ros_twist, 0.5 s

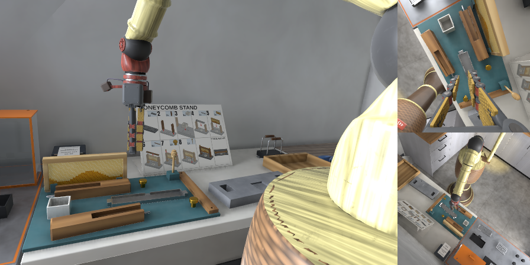R 654 -30 1045, -3 3 -100, 73 -68 -4, 24. Base. Camera 23 361 1272, 67 -70 -24, -71 -70 7

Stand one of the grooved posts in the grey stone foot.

twist: {linear: {x: 0.143, y: 0.118, z: -0.102}, angular: {x: -0.31, y: 0.13, z: 0.58}}
gripper: {position: 0.024}
cmd_vel: {linear: {x: 0.000, y: 0.000}, angular: {z: 0.000}}
